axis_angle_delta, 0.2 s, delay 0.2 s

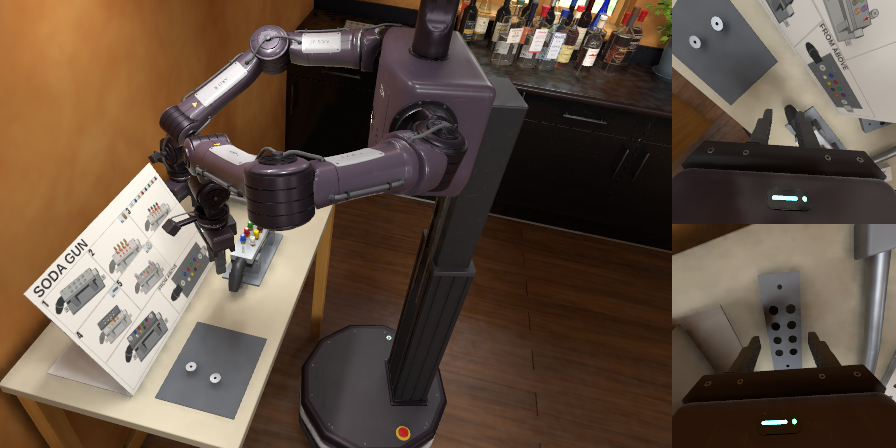R 598 -124 913, 0 0 -100, -45 -89 0, 68. L 473 157 1010, 0 0 -100, 49 -87 0, 33. Base. Camera 314 929 1812, -9 -75 -66, -100 5 9

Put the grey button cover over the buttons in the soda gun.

right position: 0.0 0.0 -1.4; rotation: 0.07 -1.00 -0.01 0.3
left position: 1.3 4.3 0.6; rotation: 0.91 0.35 0.22 0.1
base: 0.0 0.0 0.0
